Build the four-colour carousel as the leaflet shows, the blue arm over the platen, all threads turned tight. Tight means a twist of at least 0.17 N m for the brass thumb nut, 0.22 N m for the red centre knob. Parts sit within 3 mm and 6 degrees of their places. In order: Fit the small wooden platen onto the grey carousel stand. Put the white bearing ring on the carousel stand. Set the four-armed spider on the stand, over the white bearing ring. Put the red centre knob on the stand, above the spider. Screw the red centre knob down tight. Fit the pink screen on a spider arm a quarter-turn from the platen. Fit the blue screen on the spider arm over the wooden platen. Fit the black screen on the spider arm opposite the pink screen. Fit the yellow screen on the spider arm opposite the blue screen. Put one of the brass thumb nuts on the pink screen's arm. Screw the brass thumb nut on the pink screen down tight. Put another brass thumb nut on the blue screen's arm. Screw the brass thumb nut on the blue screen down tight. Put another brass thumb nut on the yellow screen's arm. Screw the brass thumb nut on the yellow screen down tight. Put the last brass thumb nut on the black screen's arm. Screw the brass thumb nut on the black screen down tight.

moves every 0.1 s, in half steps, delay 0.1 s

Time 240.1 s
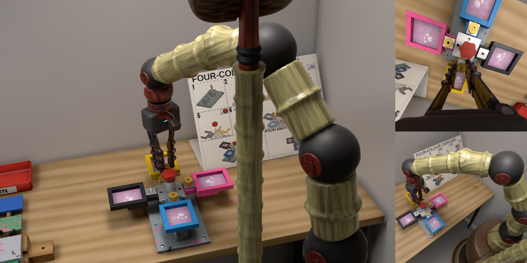C533 R463733573500600499416500446022e526618502

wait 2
R503498497
R503502497
R501506499
R501508499
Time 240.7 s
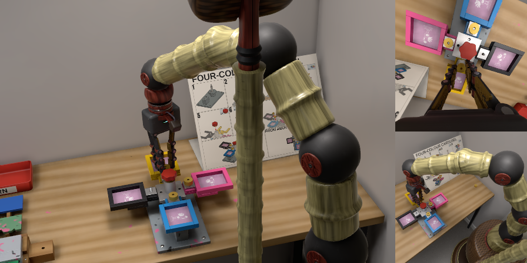C533 R463734573500600499416500446022e526618502

R503506500
R504506499
R503506497
R503508497
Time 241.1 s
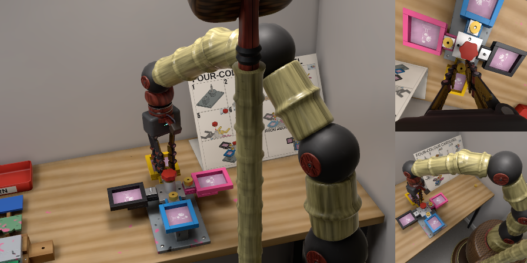C533 R463736573500600499416500446022e525618502

R501506499
R501506499
R503504497
hold
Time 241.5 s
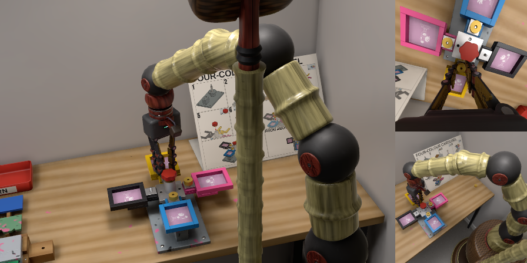C533 R463738573500600499416500446022e525619503

R501496499
hold
hold
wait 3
R503496497500508500500
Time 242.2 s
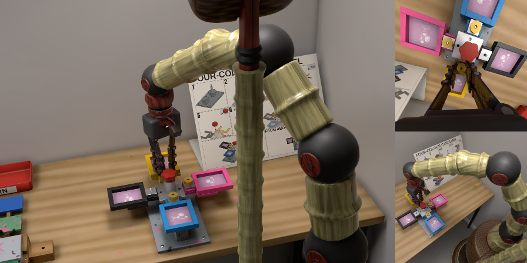C533 R463738573500600499416500446022e525619503

R503498497500542500500
R503498497501580499500
R503498497501596499500
R503498497500600500500
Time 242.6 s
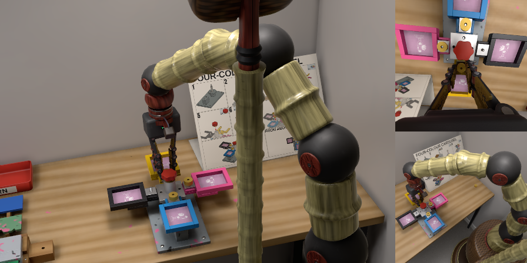C533 R463738573500600500403500475022e524619503

R501498496500600500500
R501498496500596500510
R501498496500572500500
R503498497500546500500
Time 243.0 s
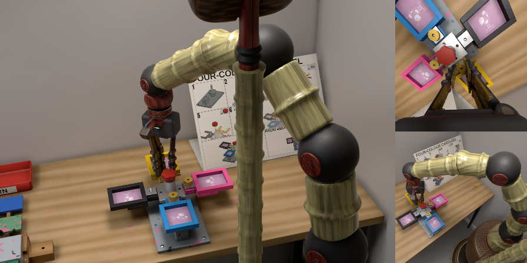C533 R463738573501600500412501547022e524619503

R503498497500534500500
R503498497500534500500
R501496499500534500500
R501496499500522500500
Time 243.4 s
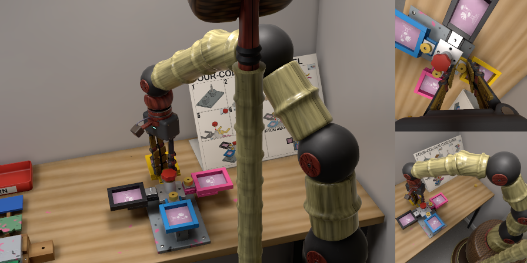C533 R463738573501600500431501572032e524619503

R501496499500468500500
R503496497499412501500
R504496499499388501500
R503496500500384500500
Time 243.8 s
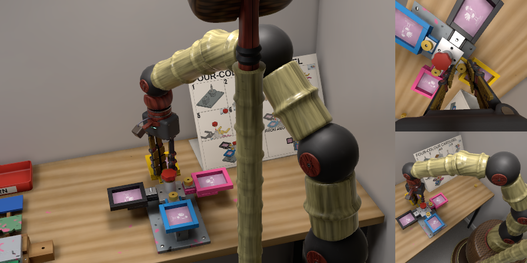C533 R463738573501600499417501555033e524619503

R501496499500382500500
R501496499500382500485
R501496499499382501500
R501498499499398501500
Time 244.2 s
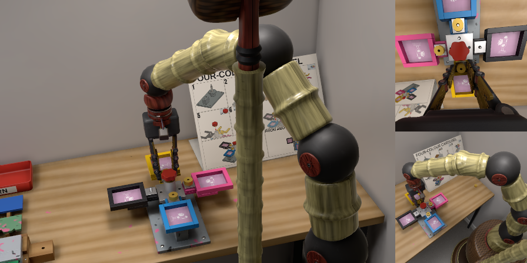C533 R463738573501600499405501470033e524619503

R503498497500482500500
R503496497501570499500
R501496499501610499500
R500496497500618500500
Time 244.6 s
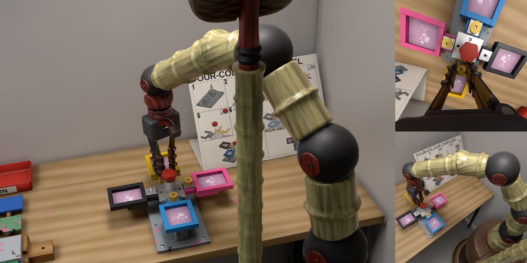C533 R463738573501600499411501455023e524619503

R501494496501618501500
R501494496501618501509
R500494497500616500500
R501494499500600500500
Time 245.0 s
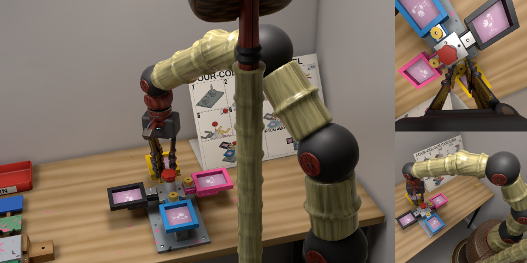C533 R463738573501600499409501541023e524619503

R503494497500520500500
R503494497500436500500
R501498499500422500500
R501498499500446500500
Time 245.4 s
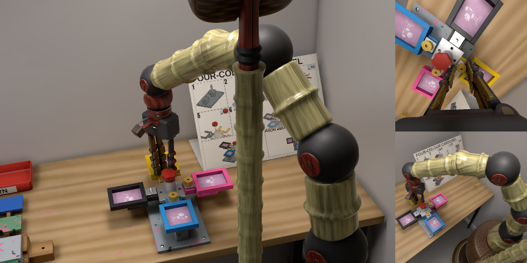C533 R463738573501600499418501557032e524619503

R504498499499458501500
R504496499499460501500
R503496497500462500500
R501496499500458500500
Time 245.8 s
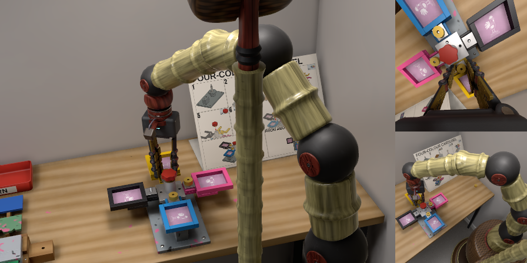C533 R463738573501600499403501523032e524619503

R501496499501430501500
R503496500501400501486
R504496499500386500500
R501496499500398500500
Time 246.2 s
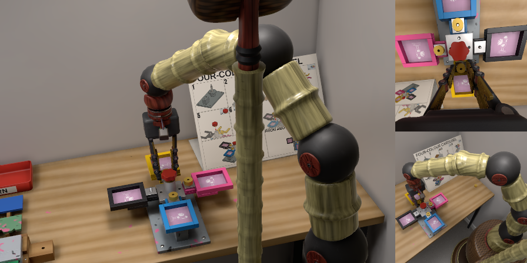C533 R463738573501600500404501470032e524619503

R501498499500480500500
R503498497500570500500
R501496496500610500500
R501496496500618500500
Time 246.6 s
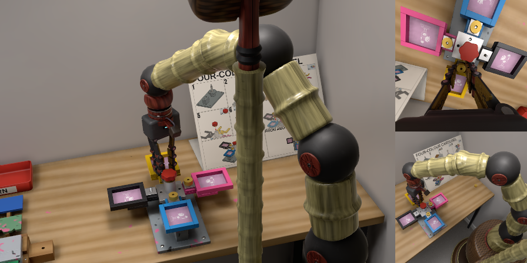C533 R463738573501600499411501455023e524619503

R501496496500618500494
R503496497500612500510
R503496497500584500509
R503496497500556500500
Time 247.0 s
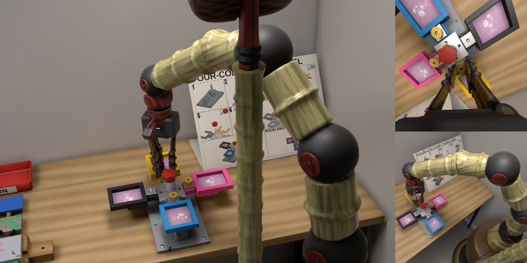C533 R463738573501600499408501539023e524619503

R503496497500542500500
R503496497500538500500
R501496499500538500500
R501496499500528500500
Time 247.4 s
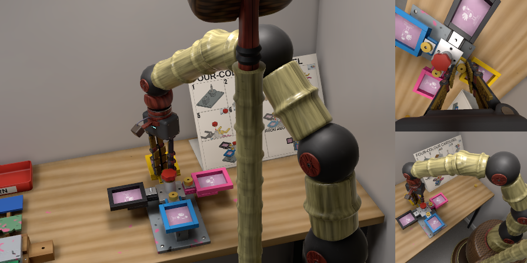C533 R463738573501600499429501570031e524619503

R501498499500472500500
R503498497500414500500
R503496497500388500500
R504496499501382501500
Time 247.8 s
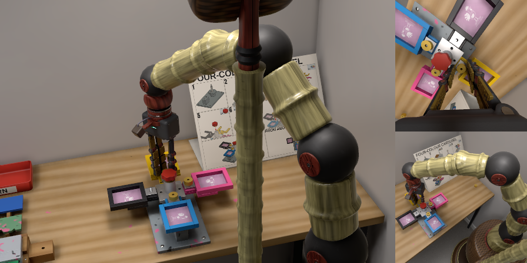C533 R463738573501600499417502555032e524619503

R503496500499382501500
R503496500499382501486
R501496499500384500500
R503496497500400500500
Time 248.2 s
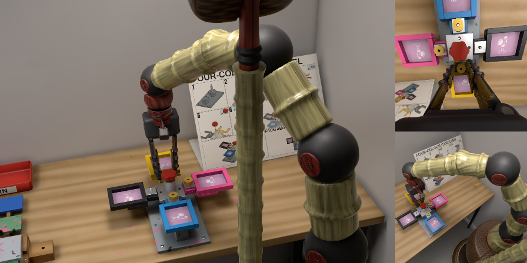C533 R463738573501600499405500470032e524619503

R501496499500482500500
R501496499501570501500
R501496499501610501500
R501496499500612500500
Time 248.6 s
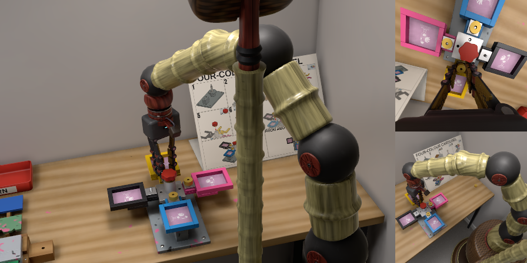C533 R463738573501600499411500455023e524619503

R501496499500584500493
R501496499500554500504
R503496497500542500500
R503496497500540500500
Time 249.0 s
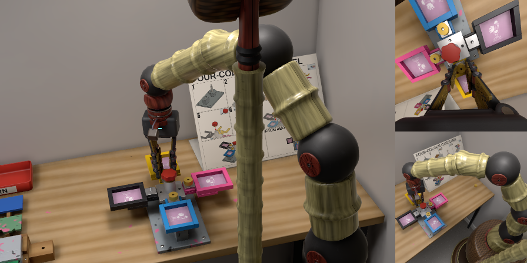C533 R463738573501600499402501518023e524619503

R503496497500538500500
R503496497501544499510
R503496497501572499509
R501496499500584500500
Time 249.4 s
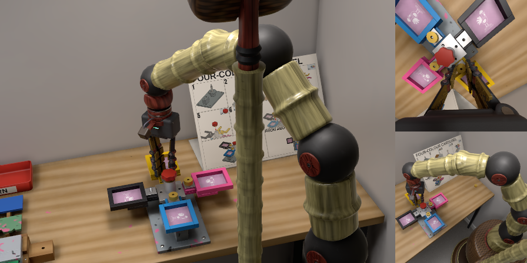C533 R463738573501600499412501548027e524619503

R501498499500516500500
R501498499500430500500
R503496497499390501500
R504496499499382501500
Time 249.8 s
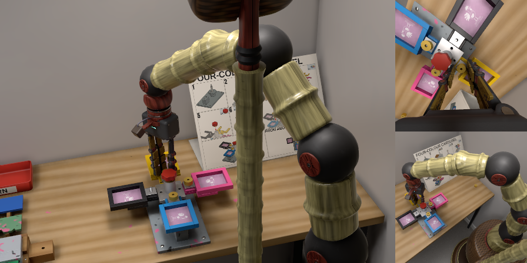C533 R463738573501600499417502555032e524619503

R504496499501382501500
R501496499501382501486
R501496499500382500500
R503496500500400500500
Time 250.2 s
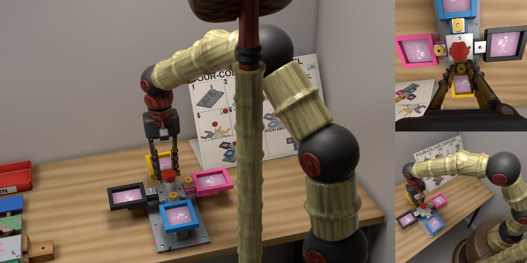C533 R463738573501600500405500470032e524619503

R503496500500482500500
R503496497500570500500
R501496496500610500500
R501496496500618500500
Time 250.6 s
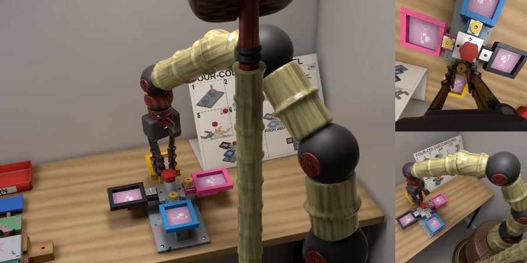C533 R463738573501600499411501455023e524619503

R501496496500618500494
R500496497500612500510
R500496497500584500509
R501496499500556500500
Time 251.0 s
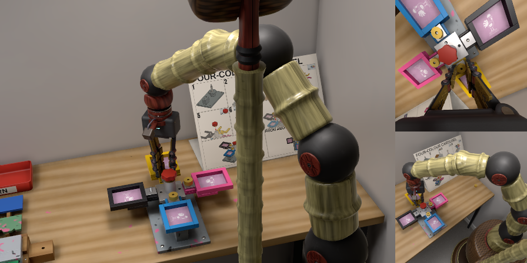C533 R463738573501600499408501540023e524619503

R503496497500542500500
R503496497500538500500
R503496497500538500500
R501496499500528500500
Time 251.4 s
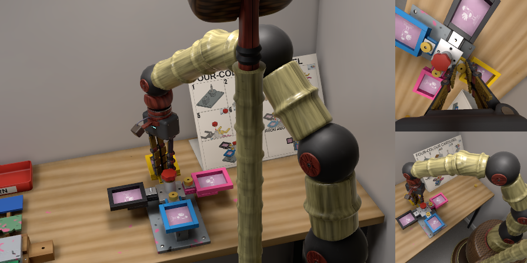C533 R463738573501600499429501570026e524619503

R501496499500472500500
R501498499500414500500
R503498497500388500500
R504496499500382500500
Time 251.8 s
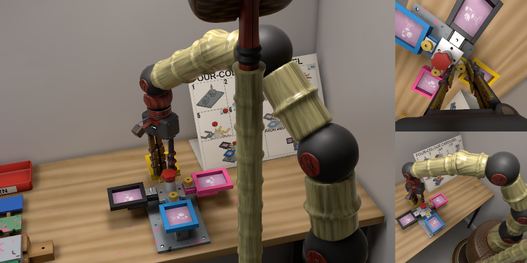C533 R463738573501600499417502555032e524619503

R504496499499382501500
R504496499499382501486
R501496499501382501500
R501496499501392501500
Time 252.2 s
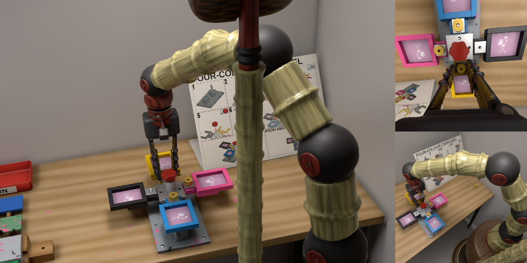C533 R463738573501600499405501470032e524619503

R501496499500432500500
hold
hold
hold
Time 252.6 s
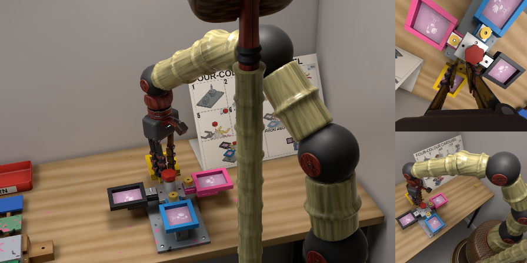C533 R463738573501600500433500426023e524619503

hold
R501496496500500500494
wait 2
R501496496500550500500
R501496496500600500500
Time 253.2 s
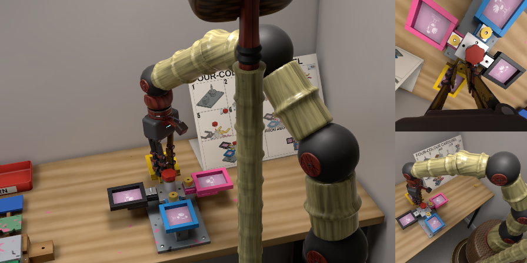C533 R463738573501600500429501429023e524619503

R501496496500616500500
R501496496500618500500
R501496496500620500500
R500496497500620500510
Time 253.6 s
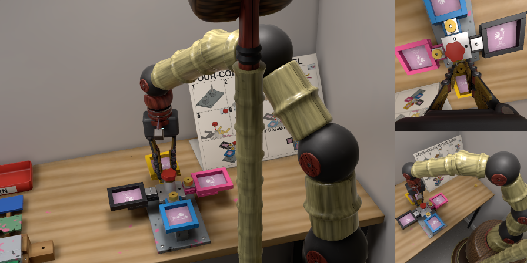C533 R463738573501600499400501508023e524619503

R500496497500618500509
R501496499500602500500
R503496497500522500500
R503496497500432500500
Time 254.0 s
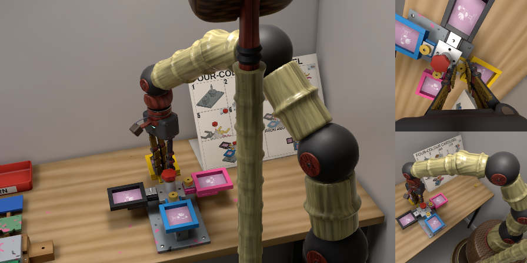C533 R463738573501600499432502574023e524619503

R503496497500390500500
R503496497500384500500
R504496499499384501500
R503498500499382501486
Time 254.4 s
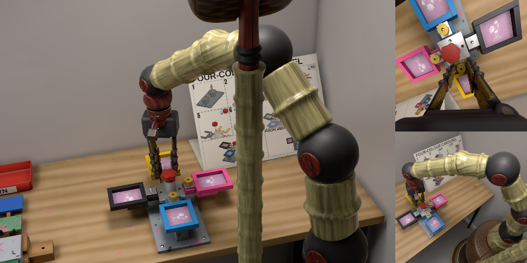C533 R463738572501600499400501503032e524619503

R503498500500382503500
R501496499501398501500
R503496497500482500500
R501496499500570500500
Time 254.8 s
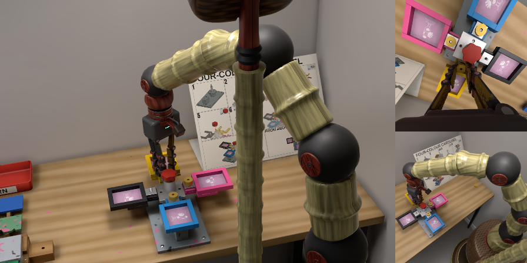C533 R463738573501600499425500434023e524619503

R501496499501610499494
R501496499501612499500
R501496499500584500500
R503496497500556500500
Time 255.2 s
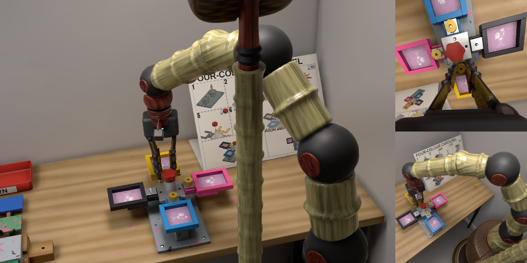C533 R463738573501600499400501504023e524619503

R503496497500542500500
R503496497500538500500
R503496497500538500500
R503496497500544500510
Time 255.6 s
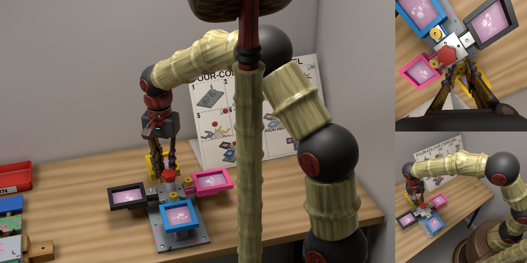C533 R463738573501600499407501536023e524619503

R503496497501572499509
R503496497501590499500
R503496497500548500500
R501496499500492500500
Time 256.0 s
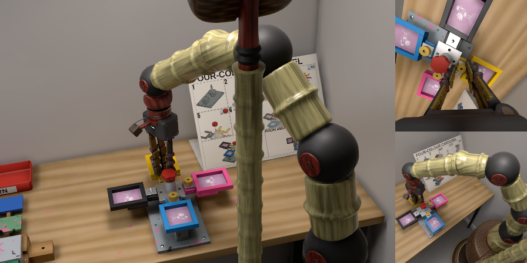C533 R463738573501600499437502577031e524619503

R501496499500466500500
R501496499500460500500
R503496497500460500500
R503496497500456500500
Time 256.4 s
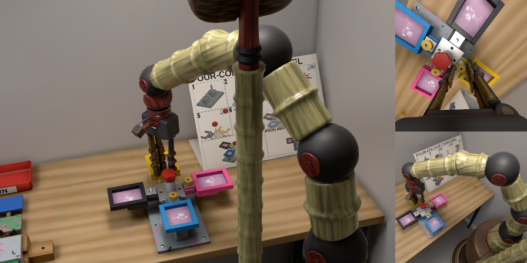C533 R463738573501600499420502560032e524619503

R504496499499428501500
R503496500499400501500
R503496500500386503500
R501498499501382501486
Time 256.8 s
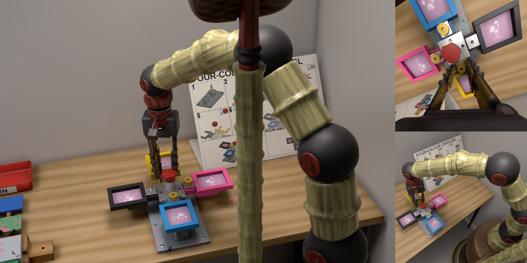C533 R463738573501600499400501503032e524619503

R503496497500382500500
R501496499500400500500
R503496500500482500500
R503498497500570500500
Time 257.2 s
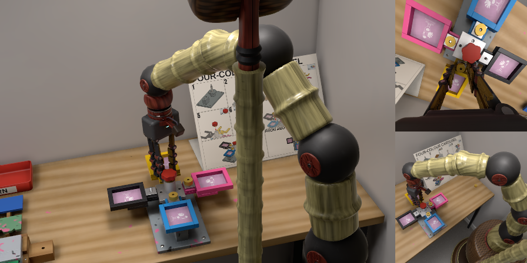C533 R463738573501600499424500435030e524619503

R503496497500610500500
R501496496500612500500
R501496496500584500500
R501496496500554500494
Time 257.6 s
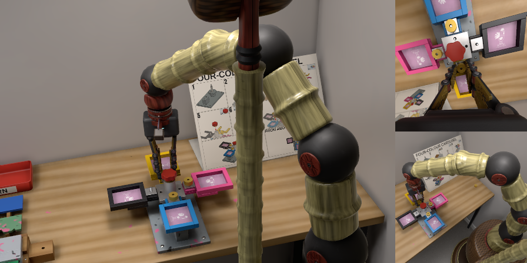C533 R463738573501600499400501504023e524619503

R501496496500542500500
R500496497500540500500
R500496497500538500500
R500496497500544500510
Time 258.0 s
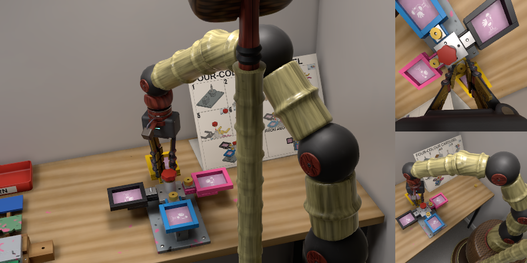C533 R463738573501600499407501536023e524619503

R500496497500572500509
R500496497500584500500
R503496497500516500500
R503496497500430500500
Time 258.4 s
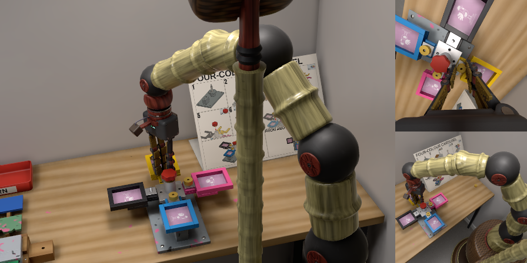C533 R463738573501600499433502574027e524619503

R504496499500390500500
R503496500499382501500
R503496500499382501500
R501496499501384501486
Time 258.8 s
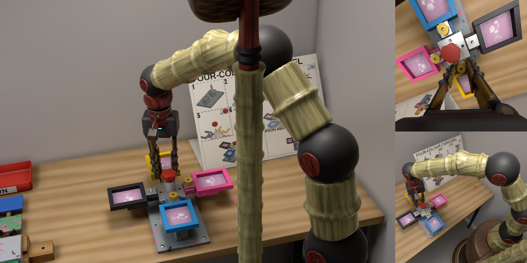C533 R463738573501600499400501503032e524619503

R503496497501384501500
R503496497500398500500
R501496499500480500500
R501496499500570500500
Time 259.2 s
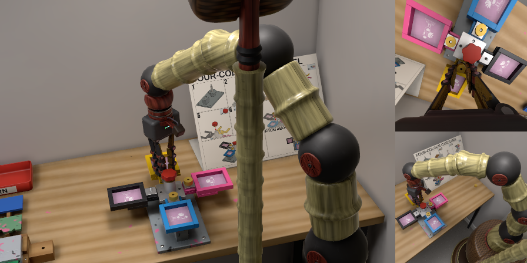C533 R463738573501600500424500434023e524619503

R501496499500610500494
R501496499500612500500
R501496499500584500500
R501496499500556500500
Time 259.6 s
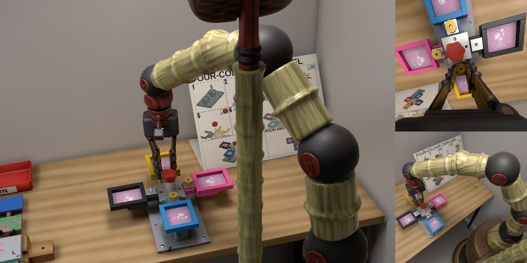C533 R463738573501600499400501504023e524619503

R501496499501542499500
R501496499501538499500
R503496497500538500500
R503496497501544501510
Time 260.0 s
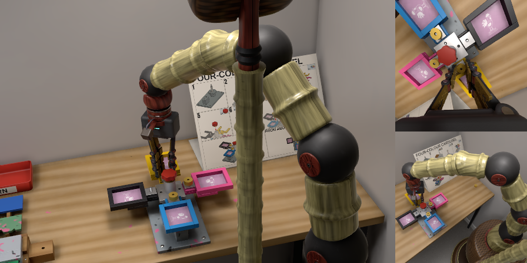C533 R463738573501600499407502536023e524619503

R503496497500572500509
R503496497500584500500
R504496499500516500500
R504496499500430500500
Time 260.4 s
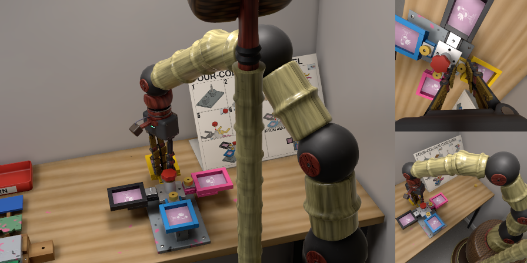C533 R463738573501600499433502574030e524619503

R501496499500390500500
R501498499500382500500
R503498497500382500500
R503496497499384501486
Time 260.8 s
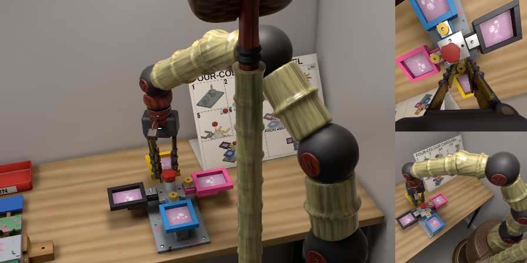C533 R463738573501600499400501503032e524619503

R503496500500384503500
R503496500501398501500
R503496497500480500500
R501496499500570500500
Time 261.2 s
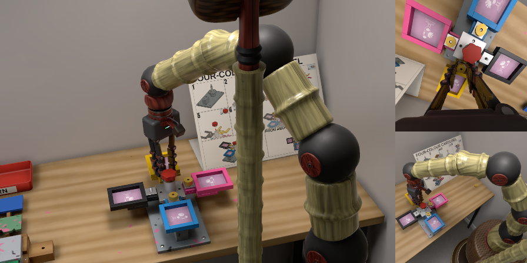C533 R463738573501600500425500434024e524619503

R501496499500610500500
R501496499500618500500
R501496499501618499493
R501496499501618499510
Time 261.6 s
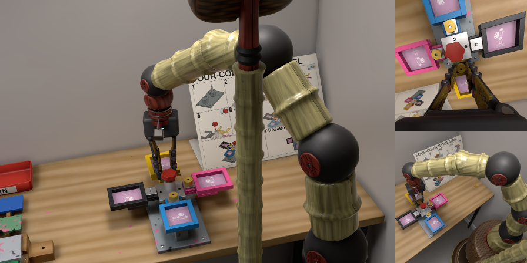C533 R463738573501600499400501509024e524619503

R503496497500618500508
R503496497500602500500
R503496497500518500500
R503496497500430500500
